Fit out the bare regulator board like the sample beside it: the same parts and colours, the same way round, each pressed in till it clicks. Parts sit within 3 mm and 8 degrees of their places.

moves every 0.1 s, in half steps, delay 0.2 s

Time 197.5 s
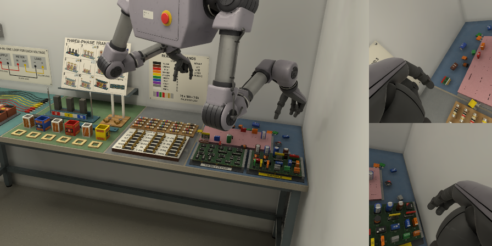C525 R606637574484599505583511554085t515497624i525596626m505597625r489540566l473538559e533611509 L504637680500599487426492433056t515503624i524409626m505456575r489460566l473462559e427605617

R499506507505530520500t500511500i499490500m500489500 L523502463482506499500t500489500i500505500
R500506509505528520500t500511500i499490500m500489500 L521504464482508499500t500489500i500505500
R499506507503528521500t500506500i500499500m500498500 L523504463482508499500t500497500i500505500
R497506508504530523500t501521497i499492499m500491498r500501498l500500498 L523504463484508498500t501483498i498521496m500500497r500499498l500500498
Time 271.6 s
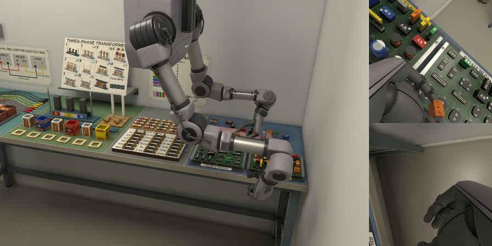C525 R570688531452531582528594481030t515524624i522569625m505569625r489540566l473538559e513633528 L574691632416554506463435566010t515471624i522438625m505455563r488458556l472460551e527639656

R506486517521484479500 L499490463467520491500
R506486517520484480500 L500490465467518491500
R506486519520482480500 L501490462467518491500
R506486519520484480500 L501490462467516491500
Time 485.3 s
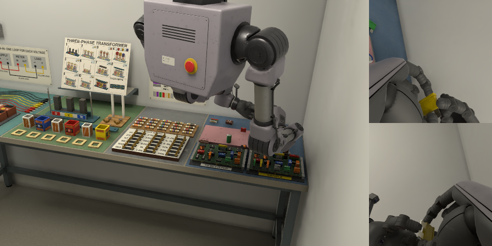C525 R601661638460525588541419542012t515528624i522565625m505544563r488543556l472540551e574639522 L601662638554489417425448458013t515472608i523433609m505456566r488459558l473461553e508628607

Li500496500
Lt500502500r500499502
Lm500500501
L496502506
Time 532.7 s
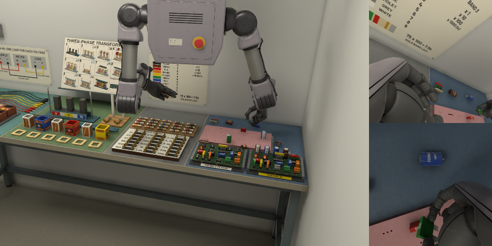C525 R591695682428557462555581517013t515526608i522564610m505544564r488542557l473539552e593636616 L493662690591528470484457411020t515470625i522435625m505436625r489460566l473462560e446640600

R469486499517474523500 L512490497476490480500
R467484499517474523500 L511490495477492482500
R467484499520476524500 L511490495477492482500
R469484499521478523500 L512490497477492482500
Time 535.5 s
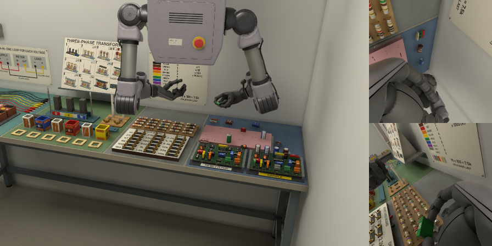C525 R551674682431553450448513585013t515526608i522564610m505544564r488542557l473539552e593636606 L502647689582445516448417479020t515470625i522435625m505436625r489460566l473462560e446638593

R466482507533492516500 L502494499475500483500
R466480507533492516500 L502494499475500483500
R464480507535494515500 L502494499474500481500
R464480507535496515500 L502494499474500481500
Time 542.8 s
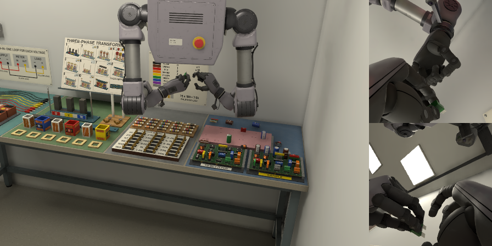C525 R518644696415501552484404476023t515520608i523573609m505543574r489540566l473538559e570641604 L506641697538458582413514547000t515459624i521444625m505444625r488457555l472460551e454638592

R511504500490504493500 L501504502524492520500
R514506498490506492500 L501504502529492524500
R514506498490506492500 L501504502529492524500
R513506499490506492500 L498504501528492523500
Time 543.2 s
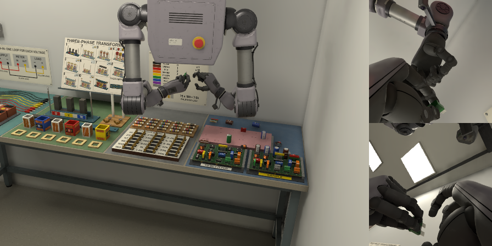C525 R519644696416504553482404479023t515520608i523573609m505543574r489540566l473538559e572641602 L506641697539454580411504545000t515459624i521444625m505444625r488457555l472460551e453638592

R513506501490504492500 L498504501528494523500
R513506501490504492500 L498504501528494523500
R513506501490506492500 L498504501529494524500
R513506499488506492500 L497506499529494524500
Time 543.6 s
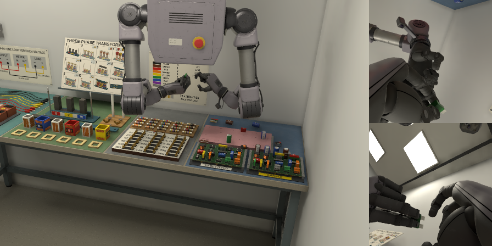C525 R522646696418514556475404488023t515520608i523573609m505543574r489540566l473538559e576640598 L506642697544444571410479539000t515459624i521444625m505444625r488457555l472460551e453638593

R513506499488506492500 L497504499530494522500
R513506501490506492500 L500504500530496522500
R513506501490506492500 L500504500528496523500
R513506499490504492500 L498504501530496524500
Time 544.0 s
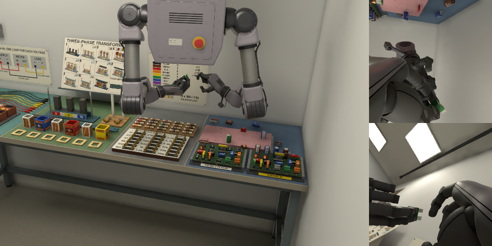C525 R525647696422524557469405497023t515520608i523573609m505543574r489540566l473538559e579638595 L506643696551438560414456527000t515459624i521444625m505444625r488457555l472460551e452638594

R513506499490504492500 L497506499530498522500
R513506501490506492500 L497506499530498522500
R513506501490506492500 L497506499530498522500
R513508499490506492500 L497508499530498524500
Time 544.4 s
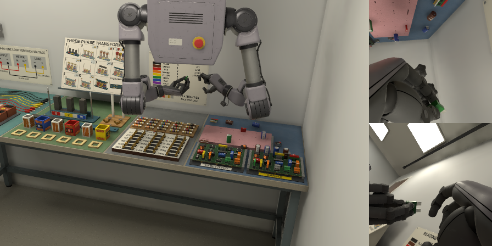C525 R528649696425533558463407506023t515520608i523573609m505543574r489540566l473538559e582637592 L506644696561435546423438514000t515459624i521444625m505444625r488457555l472460551e452639595

R513506501490506492500 L497506499530498524500
R513506499488504492500 L497506499530500522500
R513506501488504492500 L497508499530500522500
R512506501490506492500 L496508500530500522500
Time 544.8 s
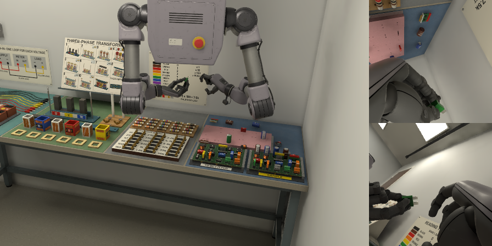C525 R531651696430542558458411515023t515520608i523573609m505543574r489540566l473538559e585635589 L506645695571437533434425497000t515459624i521444625m505444625r488457555l472460551e452639596

R511506500491506491500 L496508500530502522500
R513506499490506492500 L495508498531502521500
R513506501490506492500 L495508498530502522500
R513506501490506492500 L495508498530504522500t509460476i498524487
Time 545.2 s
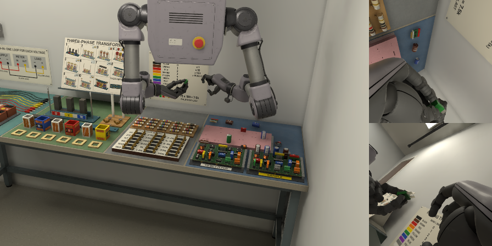C525 R534653696435551556453415523023t515520608i523573609m505543574r489540566l473538559e586634586 L505647694581444518448417479000t515459624i521444625m505444625r488457555l472460551e451639597

R512506501490504492500 L494508501530504522500
R512506501490504492500 L494510501530504522500
R513508501490506492500 L493512499530504522500
R513508499490506492500 L491512500530506522500
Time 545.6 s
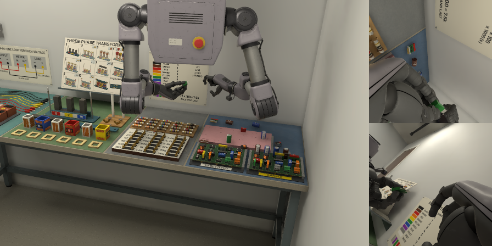C525 R537654696441560554449420532023t515520608i523573609m505543574r489540566l473538559e587633585 L504649693589455504460417461000t516459624i521444625m505444625r488457555l472460551e451640598

R512506501490506492500 L491512500530506522500
R512504501490506492500 L491510500530506522500
R512506501490504493500 L491510500527506521500
R509504500494502496500 L494506501517504514500
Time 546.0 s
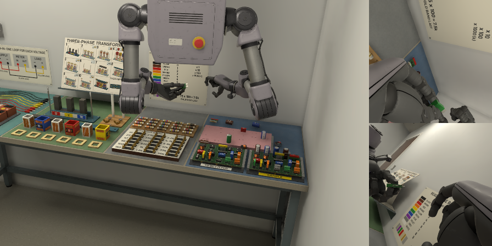C525 R540656696447567551446426540023t515520608i523573609m505543574r489540566l473538559e586633583 L503653693595471492471422444000t516459624i521444625m505444625r488457555l472460551e450640599

L498502501
R500500500
hold
hold
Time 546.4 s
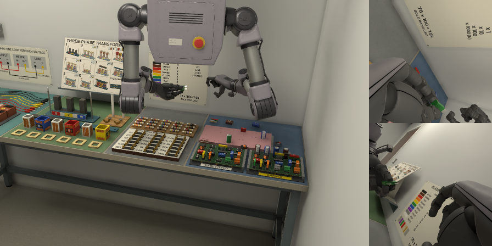C525 R542657696450571549444430545023t515520608i523573609m505543574r489540566l473538559e585633583 L502654693597482486477428435000t516459624i521444625m505444625r488457555l472460551e450640599

R500500500
hold
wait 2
R504502500496502495500 L496504500511504510500
R511506500490506492500 L491510500523506518500t507460477
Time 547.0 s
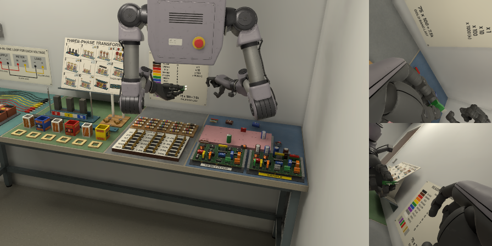C525 R541657696450571549444430545023t515520608i523573609m505543574r489540566l473538559e585633583 L502654693597482486477428435000t516459624i521444625m505444625r488457555l472460551e450640599

R512506501490506492500 L487512501530508522500
R512508501490506492500 L486512502528510523500
R513506501490504492500 L486512502529510524500
R513506501490504492500 L486512502528510523500
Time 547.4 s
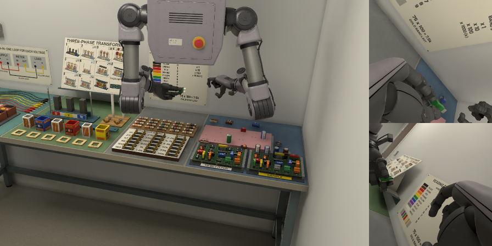C525 R544658696455577546442436551023t515520608i523573609m505543574r489540566l473538559e583633582 L500657692598498479483437424000t516459624i521444625m505444625r488457555l472460551e450640600

R513506501490506492500 L485512500528510523500
R512506501490506492500 L482512504526512523500
R512508501490506492500 L479512503527512525500
R512508503490506492500 L482512504526512523500
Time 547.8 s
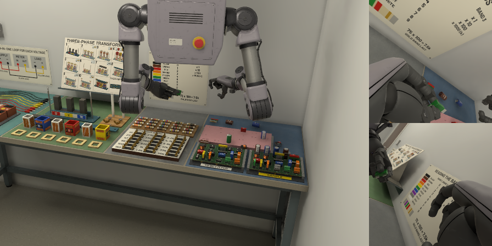C525 R547660696462583541441444558023t515520608i523573609m505543574r489540566l473538559e581634583 L496661693594520474486451414000t516459624i521444625m505444625r488457555l472460551e450640601

R513506501488506492500 L481512502526512523500
R512506501490506492500 L478512505526512523500
R513506501490504492500 L478510505526514523500
R512508501490504492500 L476510504525514526500
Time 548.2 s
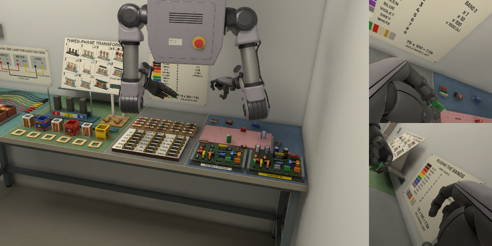C525 R550662696468588535440453565023t515520608i523573609m505543574r489540566l473538559e578635584 L491664693586541471485466407000t516459624i521444625m505444625r488457555l472460551e449640602

R514508502489506490500 L476510506525514526500
R512508501489506490500 L474510505522514525500
R512506501490504492500 L472508506522516525500
R512506501488504492500 L474508505522516525500
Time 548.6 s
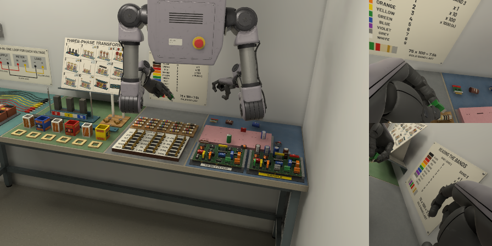C525 R553663696474592530440461570023t515520608i523573609m505543574r489540566l473538559e575637586 L487667694576559472481480404000t516459624i521444625m505444625r488457555l472460551e449641603

R514506502488506492500 L474508505522516525500
R512508503490506492500 L470506507521516528500
R512508501490504492500 L468504508521516528500
R512506501490504492500 L470504507520516526500
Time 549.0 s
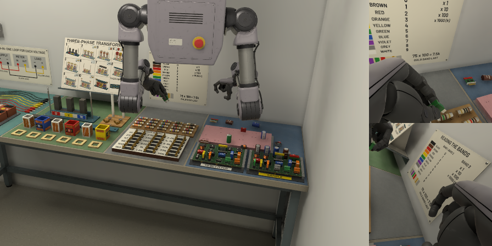C525 R556665696482596522441472576023t515520608i523573609m505543574r489540566l473538559e572638589 L479670696557579476471493405000t516459624i521444625m505444625r488457555l472460551e448641604

R513506501490506492500 L468504508519518527500
R512508501490506492500 L467502508519518529500
R512508501489504490500 L467500508519518529500
R512508503489504490500 L467500508517518528500
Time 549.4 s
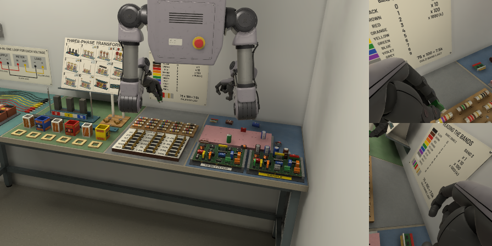C525 R559667696488598515443481580023t515520608i523573609m505543574r489540566l473538559e570639592 L471671698538591483459500409000t516459624i521444625m505444625r488457555l472460551e448641605

R512508503490504492500 L465498509517518528500t506461477
R512508501490506492500 L465496509517518528500
R513508501490506492500 L464496507515520528500
R512508501490504492500 L466496507512518527500
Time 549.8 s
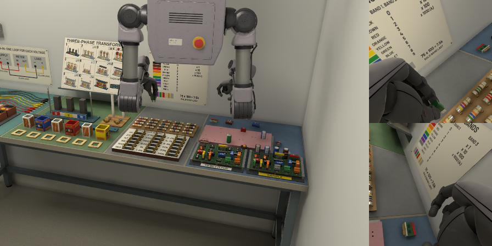C525 R562669696495600507444492583023t515520608i523573609m505543574r489540566l473538559e566640596 L463671700516598493447503415000t515459624i521444625m505444625r488457555l472460551e447641606

R507504501493502494500 L478496505508510518500
R503500501
hold
hold
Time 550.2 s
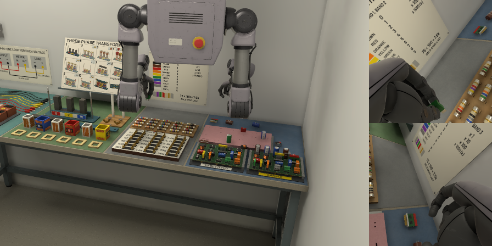C525 R564670696500600501446499584023t515520608i523573609m505543574r489540566l473538559e564641600 L457670702500600500438500421000t515459624i521444625m505444625r488457555l472460551e447641607

hold
B496499496
B490496490
B482493483
B475491477
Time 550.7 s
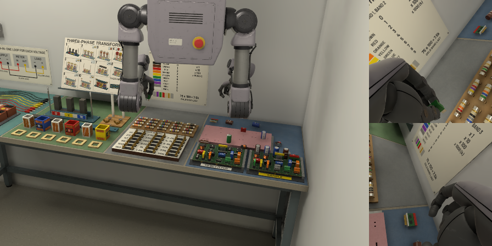C525 R564670696500600501447499585023t515520608i523573609m505543574r489540566l473538559e564641599 L457670702500600500438500421000t515459624i521444625m505444625r488457555l472460551e447641607

B468489470
B462487464
B456485458
B450483452
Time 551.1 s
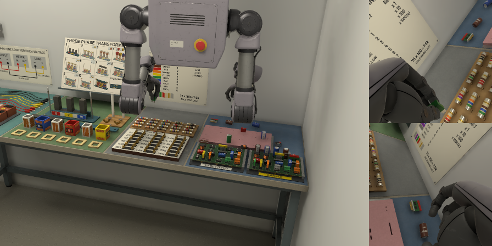C525 R573670681500600501453499588023t515520608i523573609m505543574r489540566l473538559e566641585 L466670695500600500433500426000t515459624i521444625m505444625r488457555l472460551e450641600

B445482448
B442481445
B438480441
B434479437
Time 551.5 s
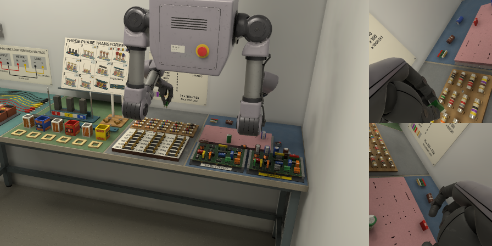C525 R588670649500600501465499594023t515520608i523573609m505543574r489540566l473538559e568641555 L485670677500600500423500436000t515459624i521444625m505444625r488457555l472460551e455641587

B432478436
B432478435
B432479436
B432479436
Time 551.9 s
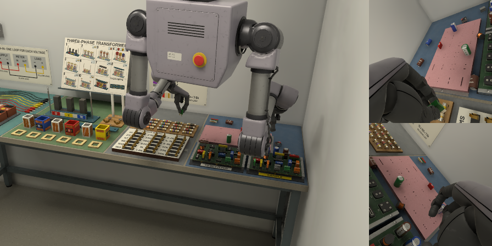C525 R600670610500600501481499598023t515520608i523573609m505543574r489540566l473538559e564641516 L502670655500600500414500449000t515459624i521444625m505444625r488457555l472460551e459641568

B434479437
B435479438
B438480441
B442481445
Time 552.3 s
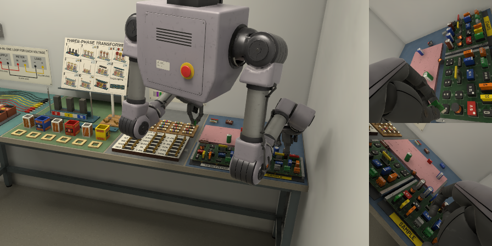C525 R605670556500600501502499600023t515520608i523573609m505543574r489540566l473538559e552641476 L519670621500600500405500469000t515459624i521444625m505444625r488457555l472460551e459641547

B446482449
B451484453
B458486460
B464488465
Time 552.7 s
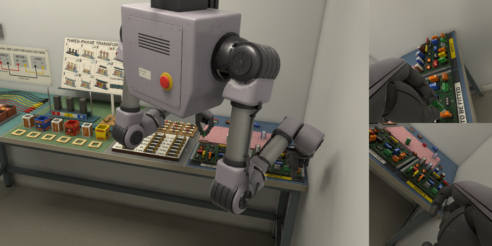C525 R602670519500600501517499598023t515520608i523573609m505543574r489540566l473538559e536641444 L527670595500600500401500483000t515459624i521444625m505444625r488457555l472460551e456641530

B471490472
B477491478
B484494485
B492497492
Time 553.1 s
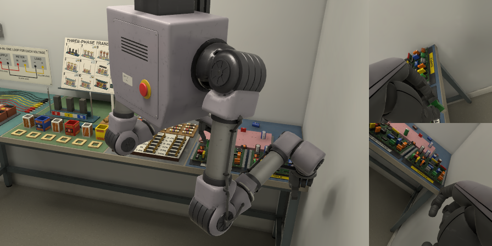C525 R595670488501600501530499596023t515520608i523573609m505543574r489540566l473538559e522641425 L530670573500600500400500496000t515459624i521444625m505444625r488457555l472460551e452641519

hold
hold
hold
hold
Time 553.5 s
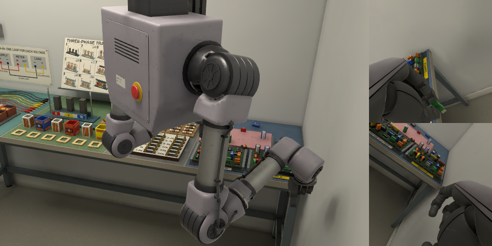C525 R593670481501600501532499595023t515520608i523573609m505543574r489540566l473538559e518641421 L531670568500600500400500499000t515459624i521444625m505444625r488457555l472460551e451641516

L498510505494488507500
L498520514486474513500
L498524516482468514500
L497524517485468515500
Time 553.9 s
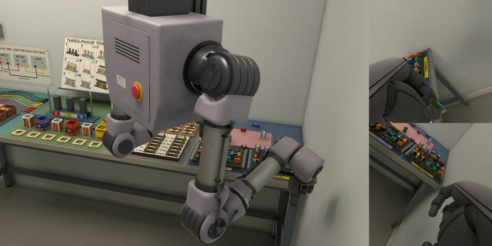C525 R593670481501600501532499595023t515520608i523573609m505543574r489540566l473538559e518641421 L530671569498600498400498495000t515459624i521444625m505444625r488457555l472460551e451641517

L498522514487468515500
L498520514487468515500i498525487m500520487
L497520517488468516500
L498518516489468516500
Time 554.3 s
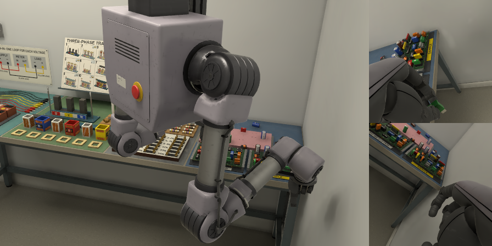C525 R593670481501600501532499595023t515520608i523573609m505543574r489540566l473538559e518641421 L530675571490599487404487476000t515459624i521444625m505444625r488457555l472460551e455642519

L499518513489466514500
L498518514490466513500
L497516517493468514500
L498514516493466514500
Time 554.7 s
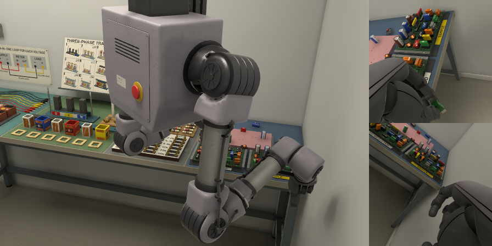C525 R593670481501600501532499595023t515520608i523573609m505543574r489540566l473538559e518641421 L529680574484595472417472453000t515459624i521444625m505444624r488457555l472460551e460642522

L500514515493464514500
L498514516493466514500
L498514516495466513500
L498512516497466512500
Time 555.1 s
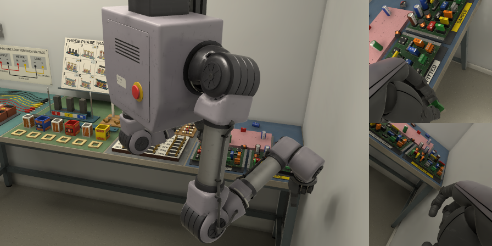C525 R593670481501600501532499595023t515520608i523573609m505543574r489540566l473538559e518641421 L529683577482591463435461435000t515459624i521444625m505444624r488457555l472460551e464642524

L498512516498464514500
L498512516498464514500
L499510518499466513500
L498510516499464513500
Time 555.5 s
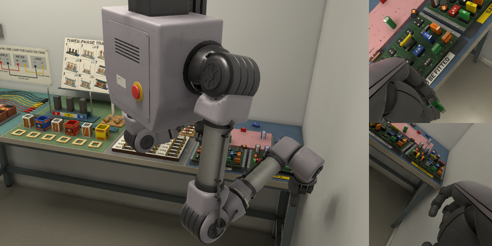C525 R593670481501600501532499595023t515520608i523573609m505543574r489540566l473538559e518641421 L528686581484588455458453422000t515459624i521444625m505444624r488457555l472460551e468642526

L499508518501464513500
L497506519503464512500
L497506519503464512500
L498506516504466514500
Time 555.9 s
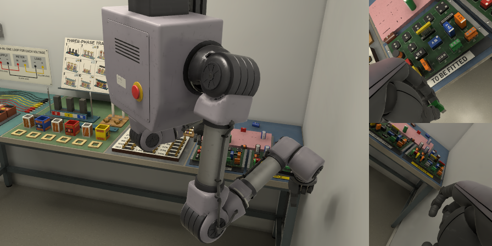C525 R593670481501600501532499595023t515520608i523573609m505543574r489540566l473538559e518641421 L528688584489586451485450415000t515459624i521444625m505444624r488457555l472460551e473641529

L497504517506466513500
L497504519508466512500
L496504520508464512500
L497502519508466512500
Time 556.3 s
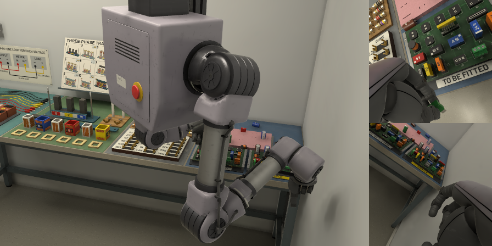C525 R593670481501600501532499595023t515520608i523573609m505543574r489540566l473538559e518641421 L528689588494587451512452413000t515459624i521444625m505444624r488457555l472460551e477641531

L497500519510466513500
L497500519510466513500
L497500517512466512500
L495496518514466511500
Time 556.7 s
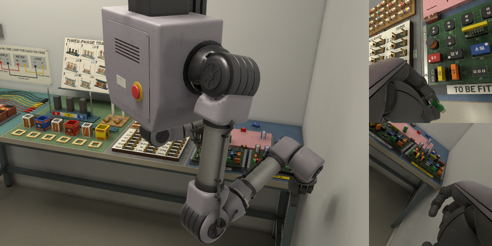C525 R593670481501600501532499595023t515520608i523573609m505543574r489540566l473538559e518641421 L527690592498590456539460417000t515459624i521444625m505444624r488457555l472460551e481639534

L495496518514466511500
L497496519514468511500
L497494519516468512500
L495492518516468512500
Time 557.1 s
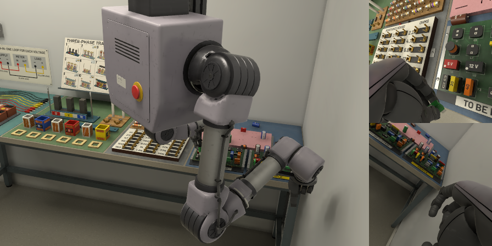C525 R593670481501600501532499595023t515520608i523573609m505543574r489540566l473538559e518641421 L526689596501593465562472427000t515459624i521444625m505444624r488457555l472460551e485638536

L495490518518470512500
L495490518518470512500
L497488517520470511500
L495488518520470511500
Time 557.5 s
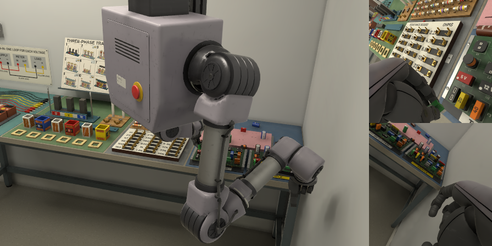C525 R593670481501600501532499595023t515520608i523573609m505543574r489540566l473538559e518641421 L525688601500597477580486441000t515459624i521444625m505444624r488457555l472460551e489636538

L495486518522470510500
L494488516523472512500
L497508512519476509500
L498532510514482507500
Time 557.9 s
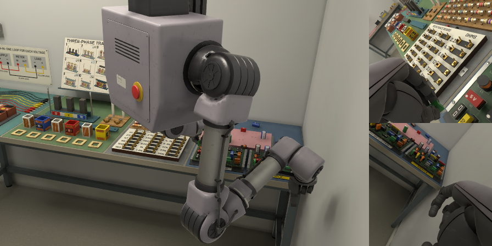C525 R593670481501600501532499595023t515520608i523573609m505543574r489540566l473538559e518641421 L524685605496600492592500460000t515459624i521444625m505444624r488457555l472460551e493634541

L496552506509490505500
L499556503
L500538500
hold
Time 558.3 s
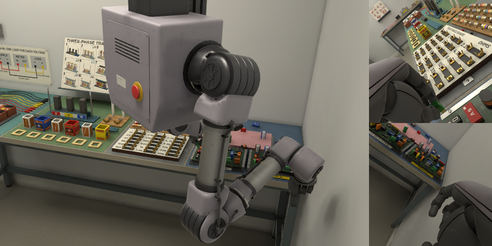C525 R593670481501600501532499595023t515520608i523573609m505543574r489540566l473538559e518641421 L523691608491600502596510473000t515459624i521444625m505444624r488457555l472460551e497632543

L500502500t508461478
hold
hold
hold
